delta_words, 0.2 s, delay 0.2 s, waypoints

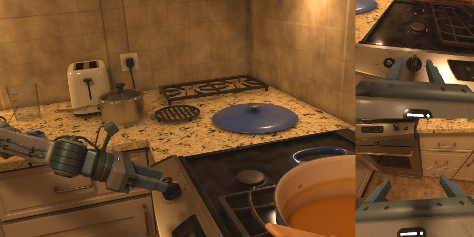R -331 285 -28, 66 63 41, 47 8 -88, 110. L -76 406 732, 86 45 22, 25 0 -97, 51. Camera 459, -3 33 94, 100 8 0

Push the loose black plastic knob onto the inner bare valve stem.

R left 1 tipaway 0 L left 75 up 31 near 19 tipaway 0 open 7
